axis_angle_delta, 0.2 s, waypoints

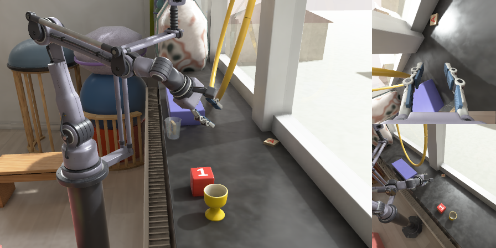R 356 236 94, 19 71 -68, 5 -70 -71, 50. Camera 865 -520 452, -58 72 -40, 78 63 0

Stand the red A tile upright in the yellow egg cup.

position: 2.0 1.0 -0.3; rotation: 0.20 0.79 -0.58 15.4
